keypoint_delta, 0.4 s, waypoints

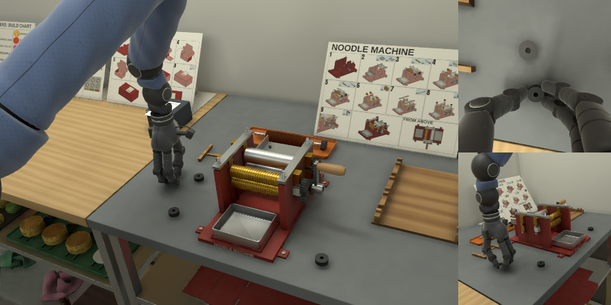R -241 736 1105, 0 100 1, -32 1 -95, 21, tips 0 -22 177, 15 21 178, -15 22 178. Base. Camera 760, -6 52 85, 99 11 0

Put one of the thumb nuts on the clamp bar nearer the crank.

R500480500494500481506500519t500515494i500489496m500487496 B500500500
